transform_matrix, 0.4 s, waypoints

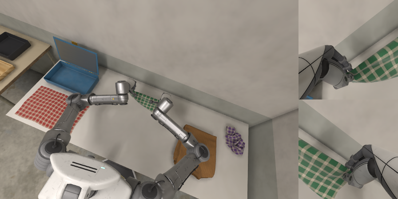R 669 -148 1047, 3 1 -100, 100 0 3, 1, tips 18 46 132, 25 63 135, 6 63 135, -11 58 131. L 669 98 1048, 4 0 -100, -100 0 -4, 0, tips 18 -46 132, 25 -60 135, 7 -62 135, -11 -55 132. Base. Camera 142 -114 1982, 48 6 -87, 36 -92 14
right matrix: 0.002 1.000 0.031 0.669 1.000 -0.002 0.005 -0.148 0.005 0.031 -1.000 1.047; gripper: 0.001; thumb: 0.018 0.046 0.132; index: 0.025 0.063 0.135; middle: 0.006 0.063 0.135; ring: -0.011 0.058 0.131
left matrix: 0.002 -0.999 0.038 0.669 -1.000 -0.001 0.002 0.098 -0.002 -0.038 -0.999 1.048; gripper: 0.000; thumb: 0.018 -0.046 0.132; index: 0.025 -0.060 0.135; middle: 0.007 -0.062 0.135; ring: -0.011 -0.055 0.132
base: 0.000 0.000 0.000

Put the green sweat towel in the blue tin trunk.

right matrix: 0.002 1.000 0.031 0.669 1.000 -0.002 0.005 -0.150 0.005 0.031 -1.000 1.047; gripper: 0.000; thumb: 0.019 0.061 0.126; index: 0.023 0.052 0.131; middle: 0.006 0.057 0.132; ring: -0.011 0.059 0.131
left matrix: 0.002 -0.999 0.050 0.670 -1.000 -0.002 -0.001 0.096 0.001 -0.050 -0.999 1.048; thumb: 0.019 -0.061 0.125; index: 0.023 -0.049 0.131; middle: 0.006 -0.055 0.132
base: 0.000 0.013 0.000
